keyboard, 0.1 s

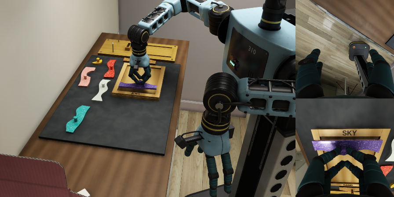R -13 781 1229, 5 100 6, -99 4 15, 7, tips 19 -14 130, 19 9 131, -19 5 130, -19 -5 130. L 157 594 540, 0 100 0, -34 0 94, 112, tips 19 66 131, 19 -66 131, -19 -66 131, -19 66 131. Base. Camera 858, 1 58 81, 100 -2 0

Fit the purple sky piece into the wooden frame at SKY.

R> x7
